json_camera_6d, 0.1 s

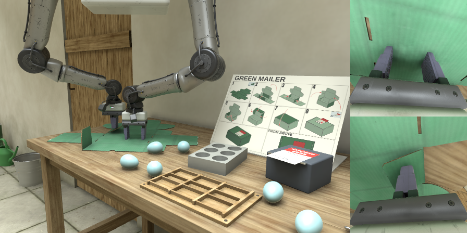R -277 40 1206, 0 98 18, -100 -1 9, 0. L -164 81 1086, 0 98 18, -100 -2 9, 58. Base. Camera 291, 0 -98 -18
{"right": {"position": [-0.277, 0.040, 1.206], "rotation": [-0.090, 0.181, -0.979, -0.996, -0.014, 0.089], "gripper": 0.000}, "left": {"position": [-0.164, 0.081, 1.086], "rotation": [-0.087, 0.181, -0.980, -0.996, -0.016, 0.086], "gripper": 0.058}, "base": [0.000, 0.000, 0.000]}

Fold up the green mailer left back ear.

{"right": {"position": [-0.298, 0.010, 1.203], "rotation": [-0.090, 0.181, -0.979, -0.996, -0.013, 0.089], "gripper": 0.030}, "left": {"position": [-0.164, 0.083, 1.087], "rotation": [-0.087, 0.181, -0.980, -0.996, -0.017, 0.085], "gripper": 0.018}, "base": [0.000, 0.000, 0.000]}
